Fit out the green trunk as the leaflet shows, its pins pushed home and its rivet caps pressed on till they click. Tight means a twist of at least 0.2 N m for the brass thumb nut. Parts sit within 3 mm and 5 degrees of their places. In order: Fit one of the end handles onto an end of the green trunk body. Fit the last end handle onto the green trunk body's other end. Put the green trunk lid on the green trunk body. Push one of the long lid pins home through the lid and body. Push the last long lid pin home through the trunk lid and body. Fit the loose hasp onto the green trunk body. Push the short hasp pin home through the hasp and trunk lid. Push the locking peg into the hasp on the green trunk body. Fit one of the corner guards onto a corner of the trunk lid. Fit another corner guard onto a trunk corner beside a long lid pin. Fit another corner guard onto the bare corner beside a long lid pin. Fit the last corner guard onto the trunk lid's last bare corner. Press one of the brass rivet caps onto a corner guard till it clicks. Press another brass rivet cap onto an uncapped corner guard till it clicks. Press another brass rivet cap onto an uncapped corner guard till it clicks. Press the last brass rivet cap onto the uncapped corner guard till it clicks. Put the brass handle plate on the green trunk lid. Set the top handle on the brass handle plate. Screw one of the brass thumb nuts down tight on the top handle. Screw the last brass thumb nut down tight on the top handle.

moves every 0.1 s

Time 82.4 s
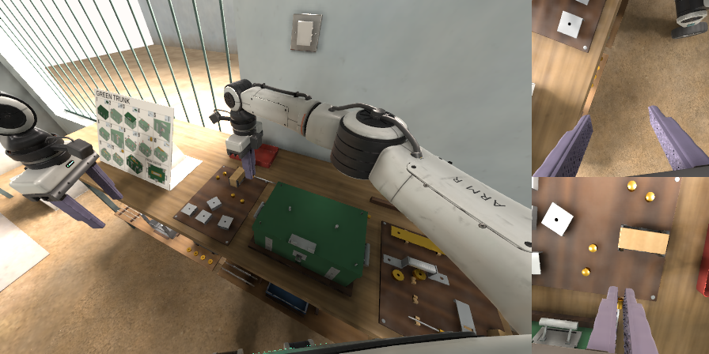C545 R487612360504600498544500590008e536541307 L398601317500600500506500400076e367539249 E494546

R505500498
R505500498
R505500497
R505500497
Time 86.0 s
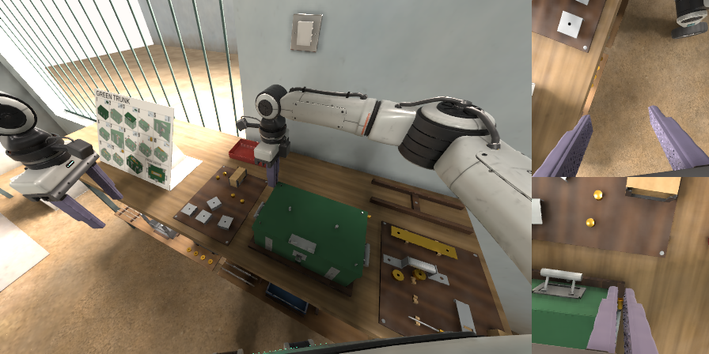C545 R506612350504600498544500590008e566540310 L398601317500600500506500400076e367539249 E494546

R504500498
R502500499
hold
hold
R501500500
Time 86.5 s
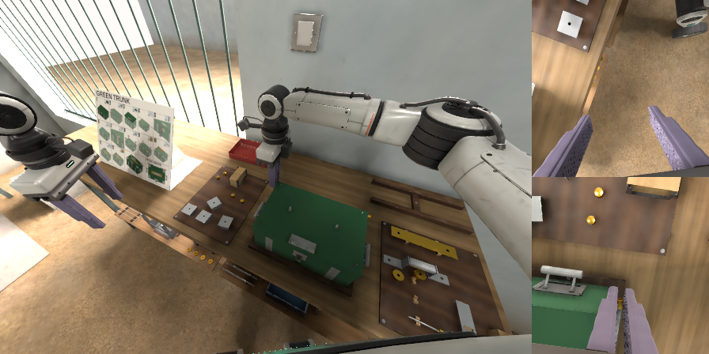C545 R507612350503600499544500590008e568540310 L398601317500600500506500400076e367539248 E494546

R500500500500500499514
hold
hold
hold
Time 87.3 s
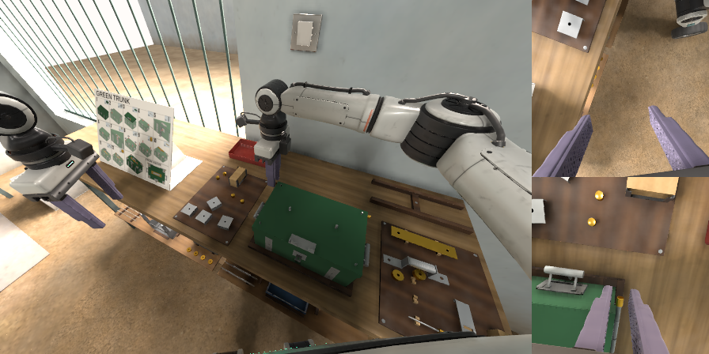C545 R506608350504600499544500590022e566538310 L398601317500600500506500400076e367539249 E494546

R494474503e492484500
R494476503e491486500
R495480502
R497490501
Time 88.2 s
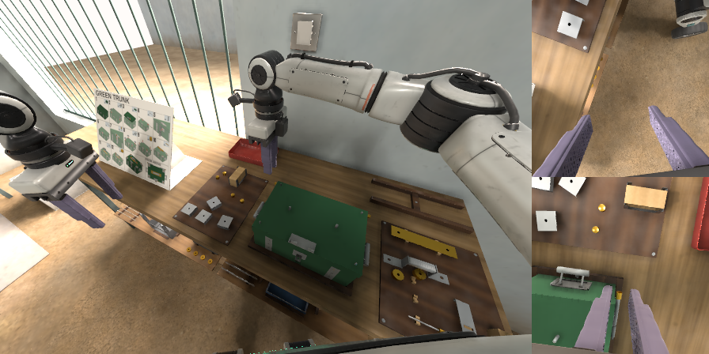C546 R503597352504600498544500590022e562531310 L398601317500600499506499400076e367539248 E494546

B476501475
R502499498 B461501460
L502498498 B450502449
B447502446
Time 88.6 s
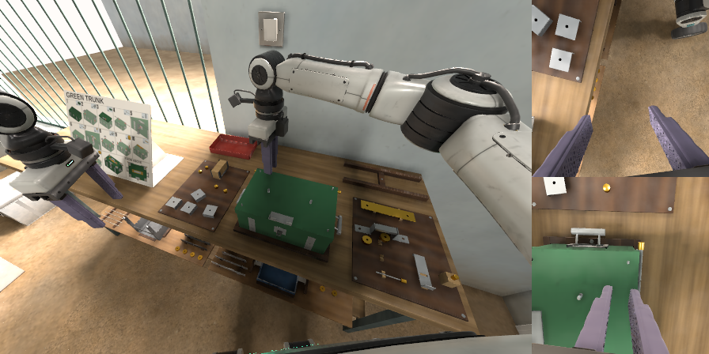C545 R503597352504600498544500590022e560532314 L398601317500600499506499400076e366539249 E494546

R500500500 B451502450
B462502460
B477501475
hold
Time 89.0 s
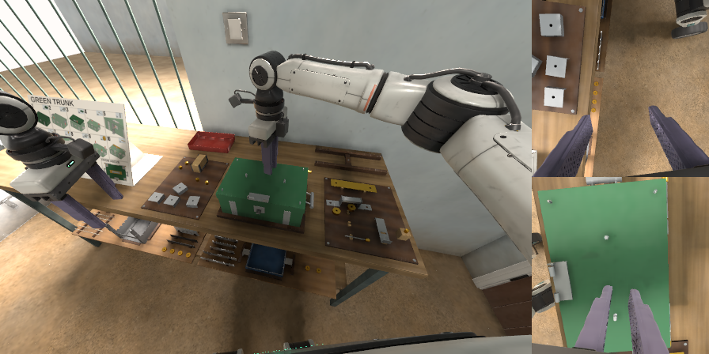C545 R503597352504600499544499590022e562532311 L398601317500600500506500400076e367539250 E494546

R498502502 L498501501
hold
hold
hold
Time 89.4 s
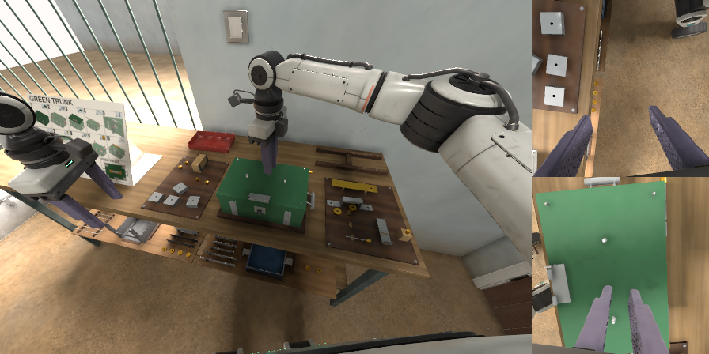C545 R503597352504600499544500590022e562532310 L398601317500600500506500400076e367539249 E494546

hold
L500501501
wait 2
R510496495499497500500
R521493489497493501519
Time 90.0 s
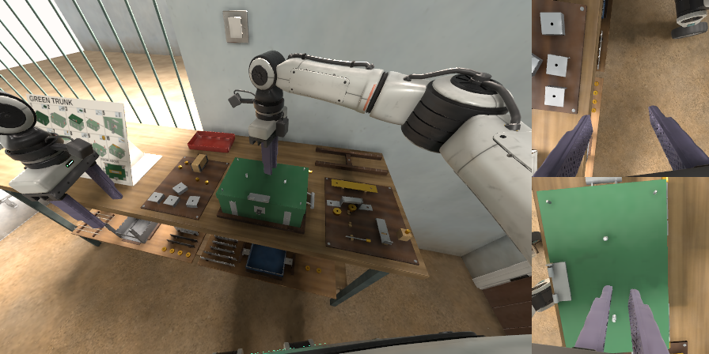C545 R505596351504600498543500591022e564531310 L398601317500600500506500400076e367539249 E494546

R536495482494488503500
R547499476492482504500
R554504472489476505500
R556506471487470507500e551510483
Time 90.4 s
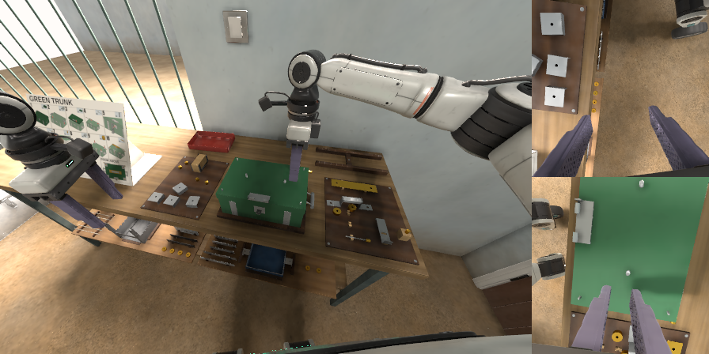C545 R523596341500599488518512598037e584534306 L398601317500600500506500400076e367539249 E494546

R555508471485465511500e543511483
R554509472484462514500e538515482
R551510473484461517500e532516482
R549511475485462519500
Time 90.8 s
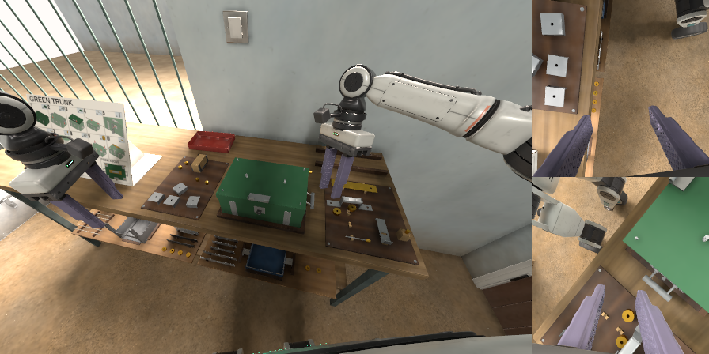C545 R546599329493593464460530587041e602539298 L398601317500600500506500400076e367539249 E494546

R550513474486463521500e523513483
R551514474487465524500e522509482
R553518473489469524500e521507482
R553521473491473522500e519507482
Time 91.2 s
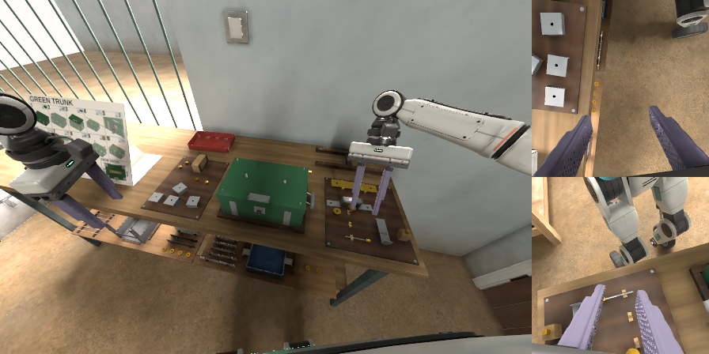C545 R569606317487580442415521548041e612544290 L398601317500600500506500400076e367539249 E494546

R549524474493479518500e516507484
R543527477495484515500e512509487
R529527485496489510500
R516522493498493506500
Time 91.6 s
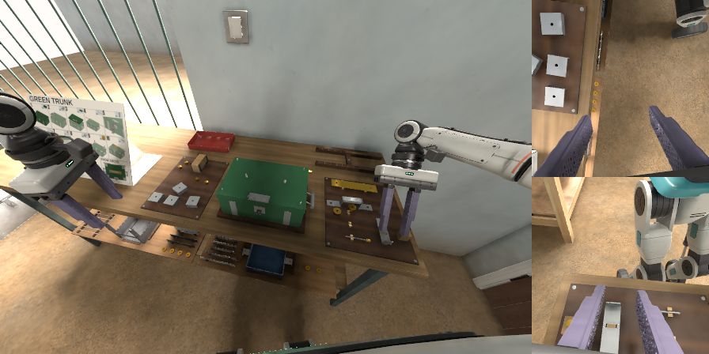C545 R587617308484571432403502525041e617548284 L398601317500600500506500400076e367539249 E494546

R506513497
hold
hold
R500500501500500500500
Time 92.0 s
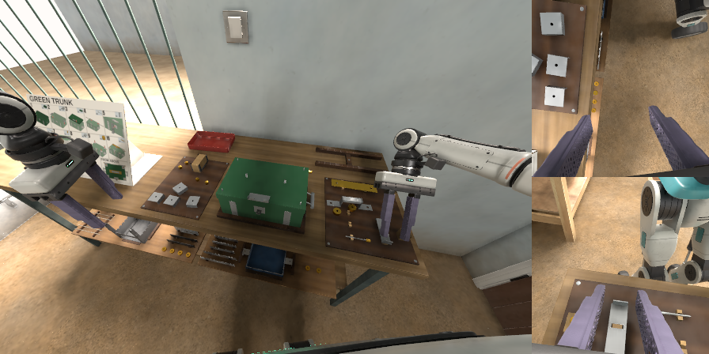C545 R588620307485571431402500522041e617550284 L398601317500600500506500400076e367539249 E494546

hold
hold
R498507500
R497514500
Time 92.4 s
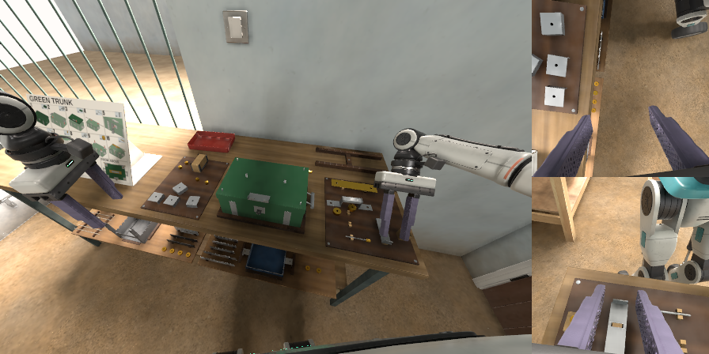C545 R588621307484571431402500522041e617550285 L398601317500600500506500400076e367539249 E494546

R498517500
R499516500500500500460
R500509500501500500460
R500503500501500500460
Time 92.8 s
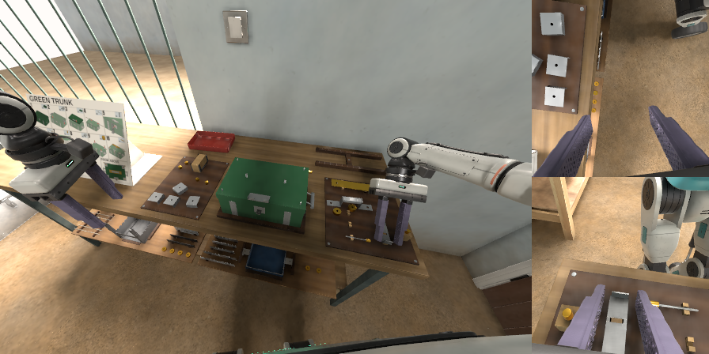C545 R588627307485571431402500522040e615553285 L398601317500600500506500400076e367539249 E494546

R500500500500500500460
hold
hold
R500499500
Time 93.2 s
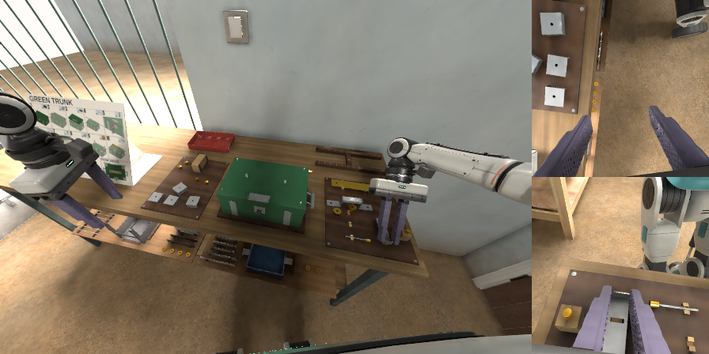C545 R588627307485571431402500522024e615553286 L398601317500600500506500400076e367539249 E494546

R497492499501500499500
R492484498503500499500
R476483496507500499500
R459488493510500498500e509488492
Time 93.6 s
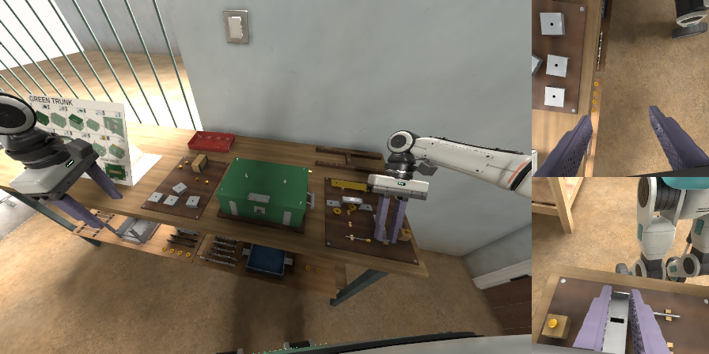C545 R580622306486576437402500521024e618550283 L398601317500600500506500400076e367539249 E494546

R447493491515500497500e507488494
R441495491520501496500
R444497492522501496500
R450498494523500496500
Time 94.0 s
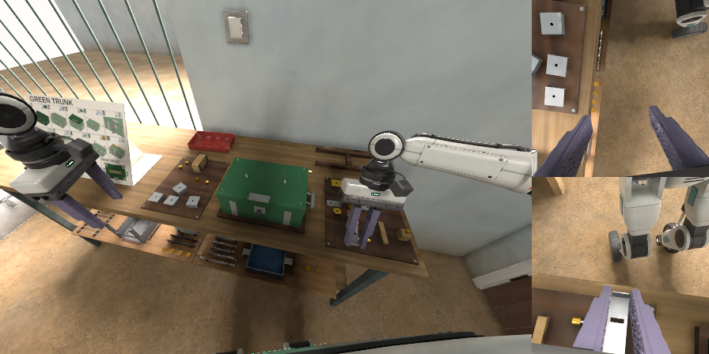C545 R557620302493592462402501522024e620546282 L398601317500600500506500400076e367539249 E494546

R455500497524500496500
R458500498524500495500
R460501499523500495500e477497524
R461501500523500496500e470498528
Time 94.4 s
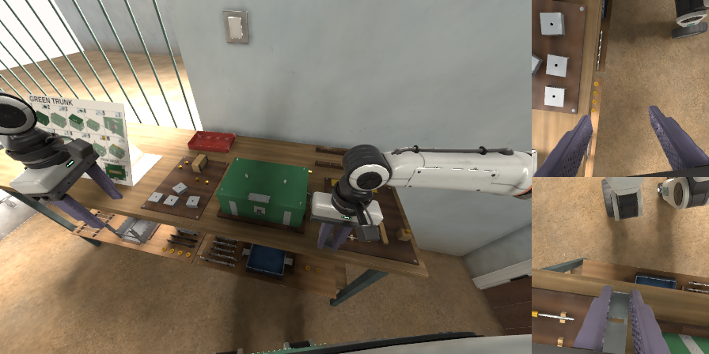C545 R538620301501600497402501521024e613545289 L398601317500600500506500400076e367539249 E494546

R462501500524500496500
R461501502524500495500
R459501504524501495500
R457502506524501495500
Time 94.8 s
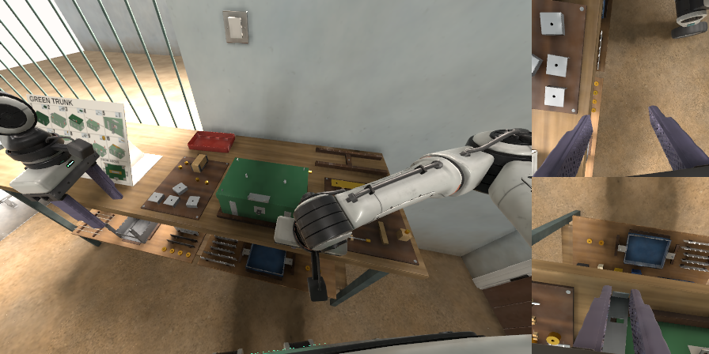C545 R521621303508594533402501522024e590548304 L398601317500600500506500400076e367539249 E494546

R453503510523500496500e412504521
R449503516523500496500e407487513
R449503526521500496500e418485503
R454504533518499496500e438494495
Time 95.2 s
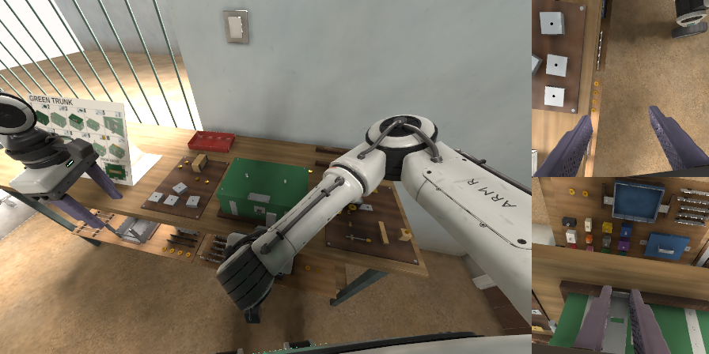C545 R500622312515577562403501523024e552545310 L398601317500600500506500400076e368539249 E494546

R469504532512499498500
R483503526507499499500
R493502515503499500500
hold
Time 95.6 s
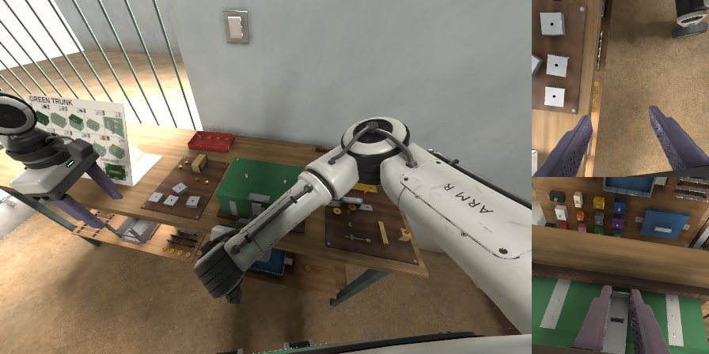C545 R493624321516570569402500522024e542546308 L398601317500600500506500400076e367539249 E494546

hold
hold
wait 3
R501501499
hold
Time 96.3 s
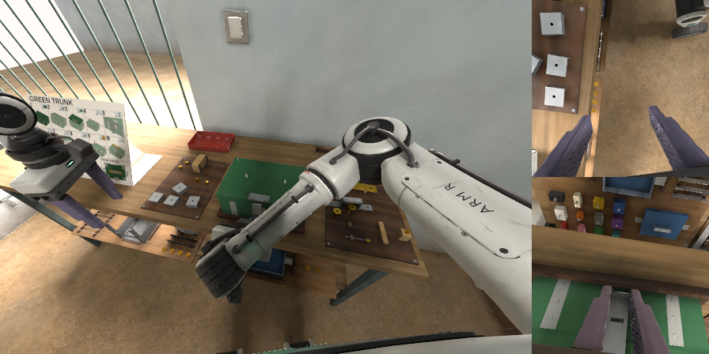C545 R493624321516571569402500522024e543546308 L398601317500600500506500400076e367539249 E494546

hold
hold
R500500501
R501500503501501500500
R502500505502501499500
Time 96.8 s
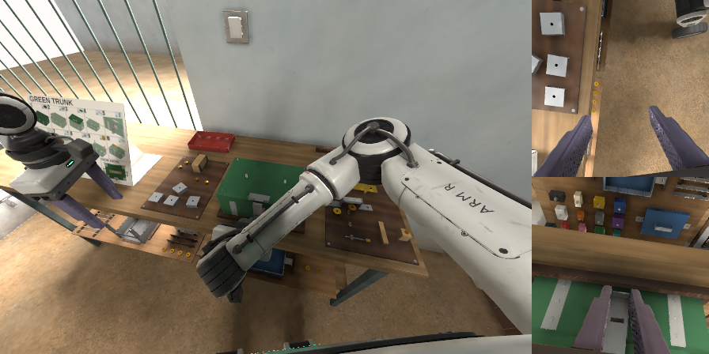C545 R494624322516570570403500523024e543546308 L398601317500600500506500400076e367539249 E494546

R501500505
R501499505500500500500
R501499505
R501499504499500501500
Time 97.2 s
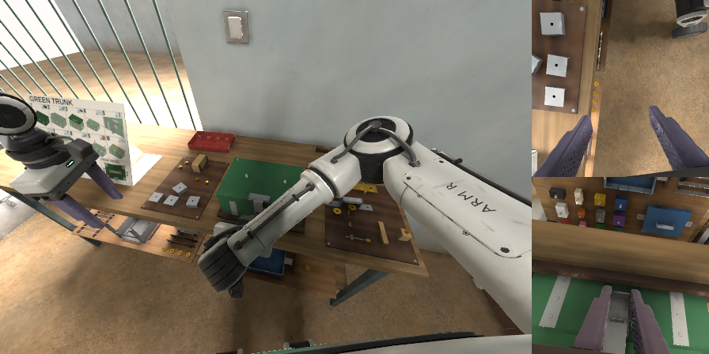C545 R494624324517570570403500523024e543546308 L398601317500600500506500400076e367539249 E494546

R501499504
R501499504499500500500
R501500503499500500500
R500500502
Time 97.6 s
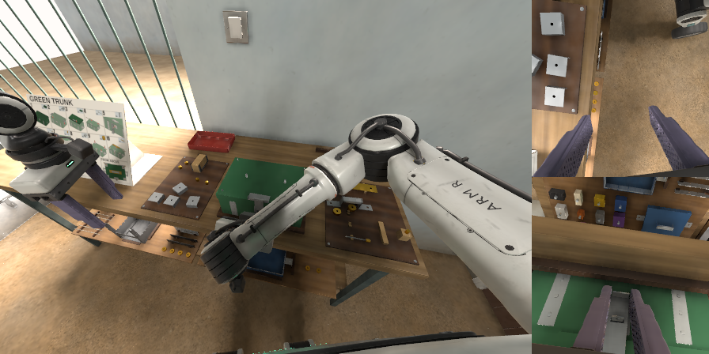C545 R495624325516571569403500523024e545545309 L398601317500600500506500400076e367539249 E494546

R500501501
hold
hold
hold
R500500500499500500515
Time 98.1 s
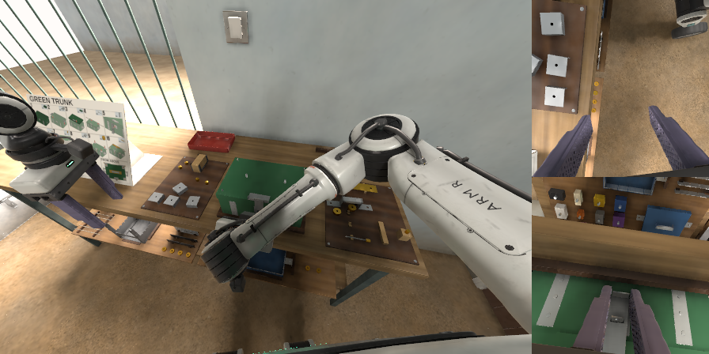C545 R494624325516571568403500523024e545545309 L398601317500600500506500400076e367539249 E494546

hold
hold
hold
hold
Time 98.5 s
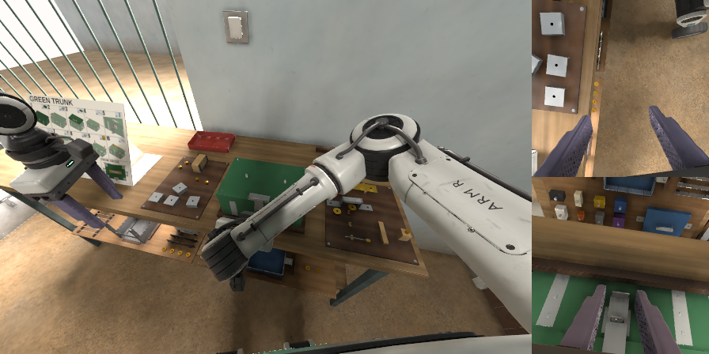C545 R494624325516572568403500523039e545545309 L398601317500600500506500400076e367539249 E494546

hold
R499497495500501501500
R497492487500502502500
R497489481500507506500e494499499
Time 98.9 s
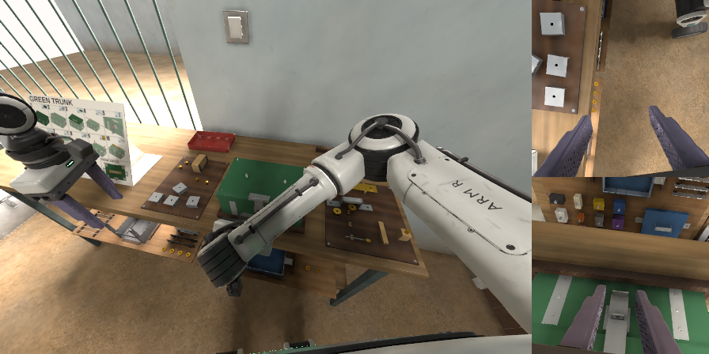C545 R494622322516572567403498525039e545545309 L398601317500600500506500400076e367539249 E494546

R500488480500515514500e497491500
R504488482500520519483e499480501
R509490485500523521500e504479501 Le500501499
R513493487500526522500e510483502
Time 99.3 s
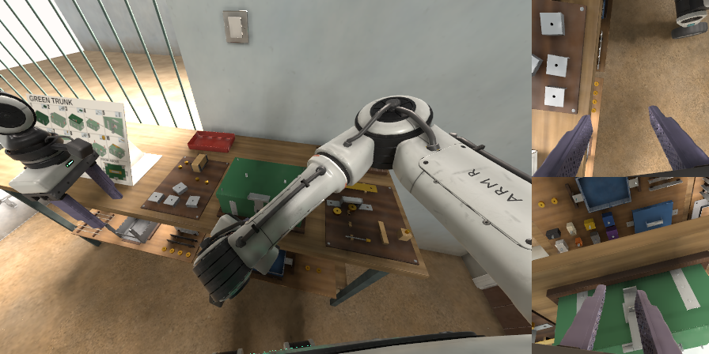C545 R496617314515576563420472553034e545538309 L398601317500600500506500400076e367539249 E494546

R515494489499529524500e519495503
R516495491499532526500e523496503
R518497493499535527500e528500503
R518497494499537527500e531508502
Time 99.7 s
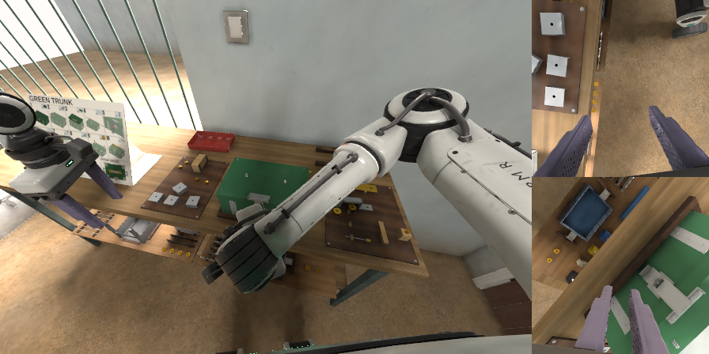C545 R504615310512582555471450581022e555536310 L398601317500600500506500400076e367539249 E494546

R518499495498538526500e535515501
R517499497498539525500e534516499
R516499497498540524500e532511498
R516500497497540522500e529501497
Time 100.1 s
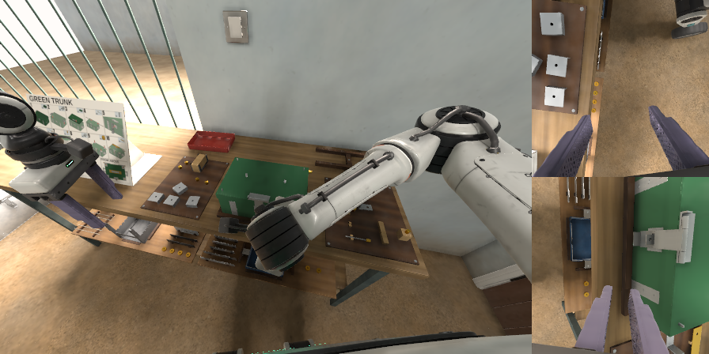C545 R511614309510588546539454580022e569542310 L398601317500600500506500400076e367539249 E494546

R516500498497541521500e528505495
R516499498497541521500e529512492
R517501498497542519500e531514492
R517501498496542518500
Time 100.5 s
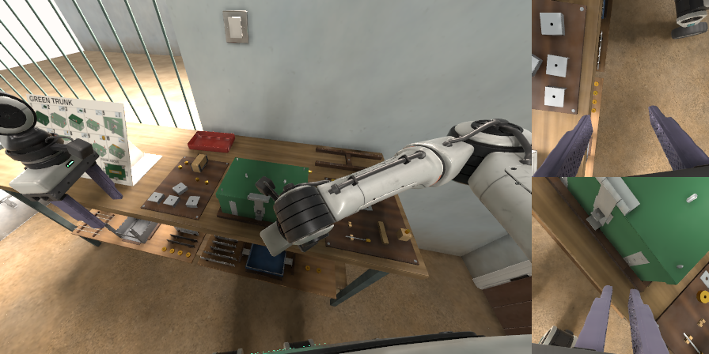C545 R518614308508593536589477539022e582545307 L398601317500600500506500400076e367539249 E494546

R517500499496543517500
R518500499496543516500
R519501499496544514500
R520502499496544513500e526508485
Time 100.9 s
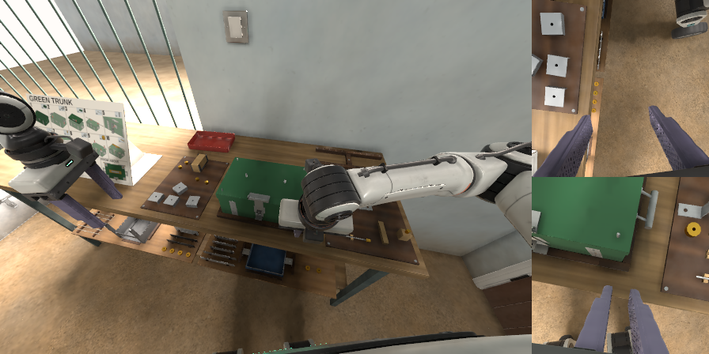C545 R526614307506597525597500475022e595552301 L398601317500600500506500400076e367539249 E494546

R521502500496544512500e528506483
R524501499495544511500e527503481
R527502500494545510500
R530503500494545509500
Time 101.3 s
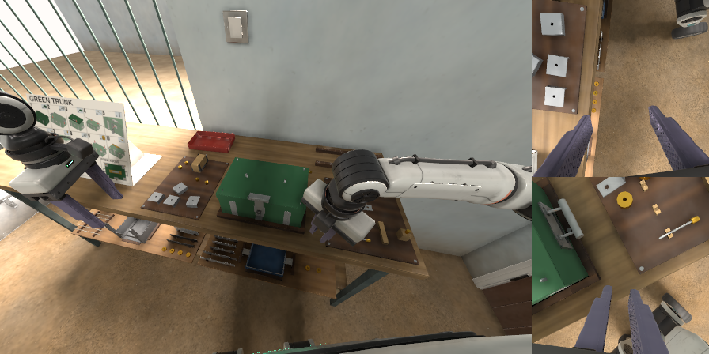C545 R537615307503599514559509420022e607554292 L398601317500600500506500400076e367539249 E494546

R536504501494545507500
R545506502494544505500
R554508503494542504500
R559510503495535503500
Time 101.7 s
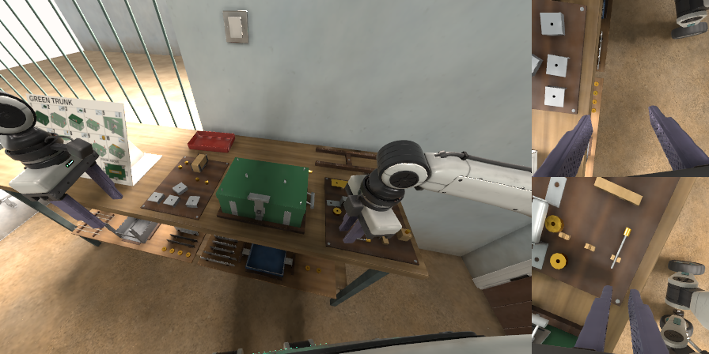C545 R558618308501600503498503400022e623552276 L398601317500600500506500400076e367539249 E494546

R560512504496526502500
R551513504498516501500
R536513504499508500500
R520510502
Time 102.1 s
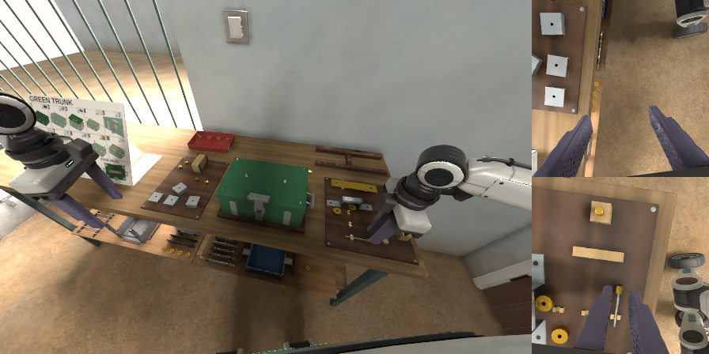C545 R577623309500600500476500403022e632548260 L398601317500600500506500400076e367539249 E494546

R508505501
R502501500500500499500
hold
hold
